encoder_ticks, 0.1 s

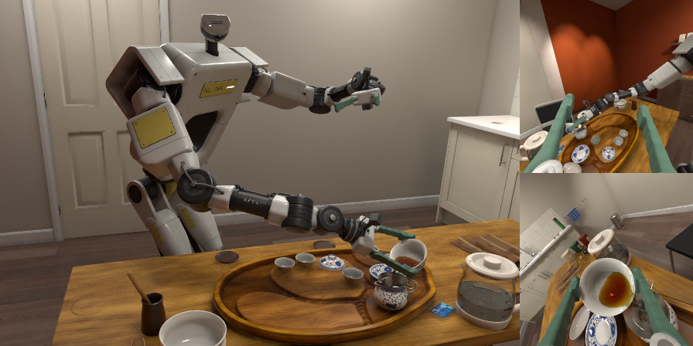R joints 70 18 -37 57 -20 -10 -115, 883 -173 170, 82 44 -37, 26 -86 -45, 100. L joints 86 51 -43 96 -46 43 -131, 603 158 516, 4 -100 -7, -97 -2 -25, 124. Torso joints 468. Camera 1026 -1272 711, -46 84 -30, 87 49 2
2846,2257,1623,2693,1818,1935,742,100,3031,2627,1564,3137,1520,2537,561,124,468

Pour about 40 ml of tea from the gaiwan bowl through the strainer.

2841,2257,1627,2689,1823,1952,742,91,3031,2627,1564,3138,1521,2536,562,124,468
